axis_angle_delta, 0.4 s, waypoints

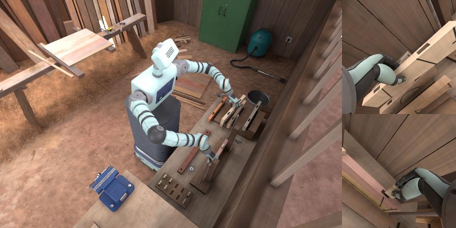R 609 -164 182, 0 0 -100, 100 0 0, 6, tips 12 31 104, 17 49 106, 3 50 106. L 524 306 216, 12 0 -99, -99 1 -12, 17, tips 12 -33 104, 18 -62 105, 4 -64 105. Base. Camera 710 -736 1286, -38 51 -77, 80 60 0

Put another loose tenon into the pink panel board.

right position: -0.1 0.0 -0.9; rotation: 0.25 -0.96 -0.08 6.4; gripper: 0.0; thumb: 0.0 0.7 -0.2; index: 0.0 -0.5 -0.1; middle: 0.0 -0.3 -0.1
left position: 0.0 0.0 0.1; gripper: 0.3; thumb: 0.1 -1.6 -0.7; index: -0.1 0.8 -0.2; middle: 0.0 0.8 -0.2
base: 0.0 0.0 0.0
